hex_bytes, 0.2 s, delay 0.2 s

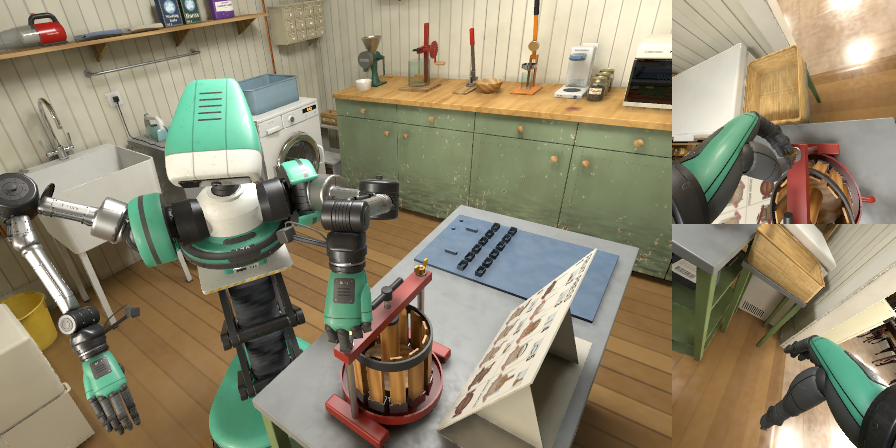R -559 775 594, 0 100 -1, 59 0 -80, 96, tips 15 -12 123, 21 105 125, 4 106 125, -12 107 122, -28 104 102. L -38 531 525, 5 95 31, 16 -31 94, 1, tips 15 -38 123, 22 -52 123, 5 -56 124, -10 -43 56, -22 -42 51. Base. Camera 808, -5 50 86, 99 10 0

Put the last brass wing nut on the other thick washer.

8008008008008008000008008008008008008008008008008008008008008008008087F37F67E47B27E5FFF800800800800800800800800800800800800800800800800800800
